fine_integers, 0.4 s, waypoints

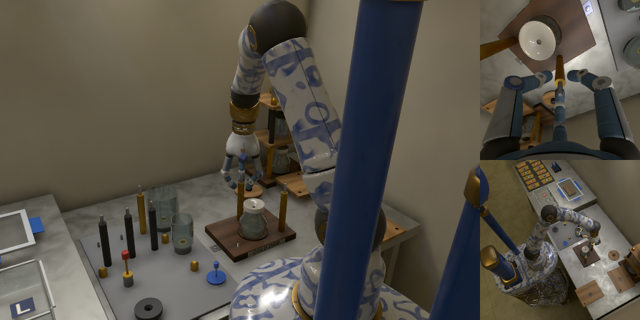R 502 -87 142, 1 0 -100, 90 44 1, 28, tips 0 -22 146, 19 11 147, -19 11 146. Base. Camera -299 462 676, 75 -51 -43, -55 -84 3
50167,-8674,14169,16569,26591,110,2833,0,-2230,14620,1914,1098,14687,-1935,1074,14614,0,0,0

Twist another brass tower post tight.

50136,-8663,14118,3428,31121,56,1555,0,-1517,14680,1414,798,14687,-1179,722,14673,43,-75,-4
